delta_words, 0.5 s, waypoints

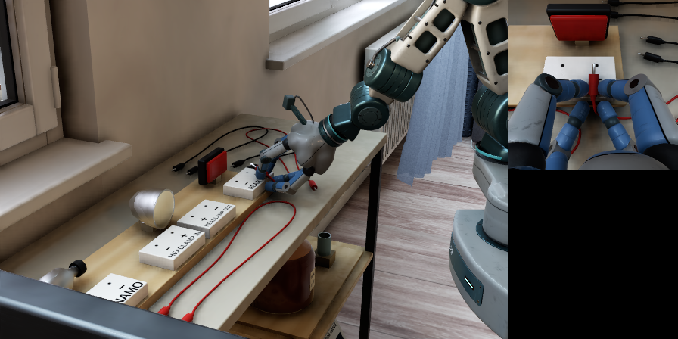R 34 532 1294, -68 67 31, 73 52 45, 23, tips 0 -21 158, 21 0 158, 0 21 158, -20 0 157. Base. Camera 576, 0 37 93, 100 0 0

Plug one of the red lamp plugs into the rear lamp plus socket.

R left 1 down 2 close 2t500501499i497500498m500500500r500500500
